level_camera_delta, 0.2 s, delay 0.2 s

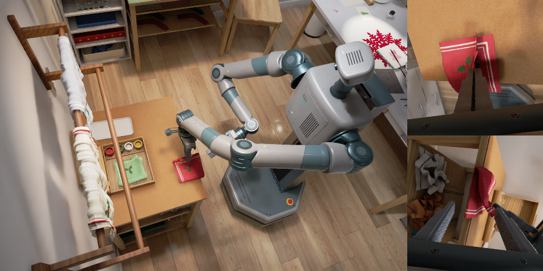R 216 1416 642, -79 38 -48, -32 -93 -20, 79. L 98 1396 599, 12 93 -35, -31 37 88, 2. Base. Camera 1448, 11 88 46, 99 -13 0

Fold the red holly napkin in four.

R500500500500500500500 L499510502498500500498 B500500500
